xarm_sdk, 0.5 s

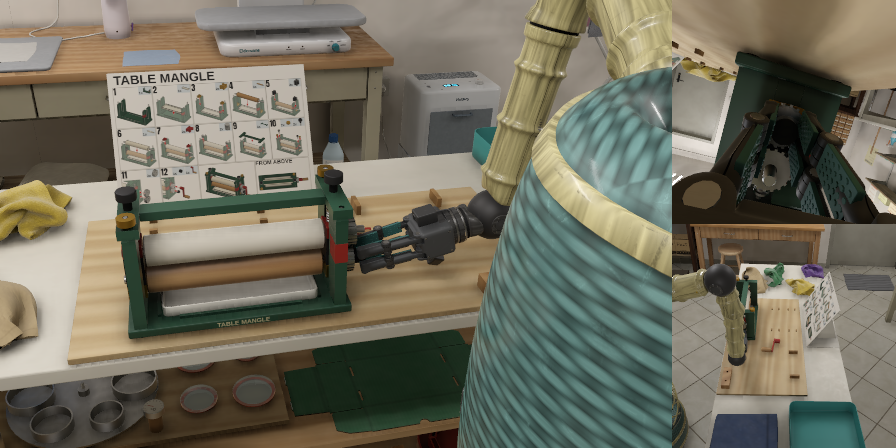R 551 -427 86, 68 70 -22, -71 70 0, 23. Base. Camera 65 462 706, 46 -74 -49, -85 -53 2
arm.set_servo_cartesian([550.8, -427.5, 85.5, 179.9, 77.3, -134.6])
arm.set_gripper_position(177)
base.move(0.0, 0.0, 0.0)

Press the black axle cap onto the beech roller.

arm.set_servo_cartesian([549.7, -431.1, 85.0, 180.4, 77.8, -134.0])
arm.set_gripper_position(108)
base.move(-0.2, 0.0, -0.1)
